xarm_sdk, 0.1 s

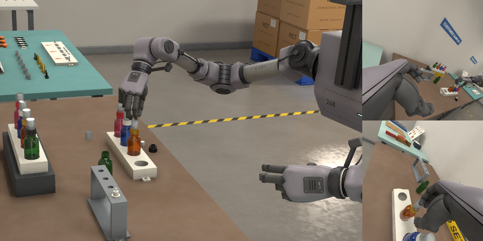R 516 -477 158, 4 2 -100, 77 64 5, 29, tips 15 22 124, 22 64 121, 5 68 124, -11 40 66, -27 38 59. L 505 199 252, -26 -90 -34, -96 28 0, 63, tips 15 -8 124, 24 -85 125, 5 -85 125, -11 -41 66, -27 -38 59. Base. Camera 1328 1052 787, -51 -79 -35, -85 52 5
right.set_servo_cartesian([515.5, -477.4, 157.9, 177.4, 0.7, 129.8])
right.set_gripper_position(256)
right.move_thumb(14.8, 22.2, 124.2)
right.move_index(22.1, 63.8, 121.0)
right.move_middle(5.0, 68.5, 123.8)
right.move_ring(-11.3, 39.7, 65.7)
right.move_little(-27.1, 37.7, 59.3)
left.set_servo_cartesian([505.0, 199.4, 251.5, -179.3, -70.1, -106.7])
left.set_gripper_position(555)
left.move_thumb(14.6, -7.8, 123.9)
left.move_index(24.0, -85.5, 125.1)
left.move_middle(5.0, -85.4, 125.4)
left.move_ring(-11.3, -40.5, 65.9)
left.move_little(-27.1, -37.9, 59.4)
base.move(0.0, 0.0, 0.0)

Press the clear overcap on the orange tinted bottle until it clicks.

right.set_servo_cartesian([507.4, -476.2, 138.9, 179.8, 0.2, 130.1])
right.set_gripper_position(323)
right.move_thumb(14.9, 22.3, 124.2)
right.move_index(23.1, 75.8, 127.0)
right.move_middle(5.0, 72.5, 125.8)
right.move_ring(-11.5, 40.5, 65.0)
right.move_little(-27.3, 37.4, 59.1)
left.set_servo_cartesian([500.7, 202.7, 251.0, -180.0, -70.0, -106.0])
left.set_gripper_position(558)
left.move_thumb(14.6, -8.6, 123.8)
left.move_index(24.2, -85.5, 125.0)
left.move_middle(5.0, -85.8, 125.3)
left.move_ring(-11.5, -40.7, 65.3)
left.move_little(-27.3, -37.8, 58.8)
base.move(0.0, 0.1, 0.0)
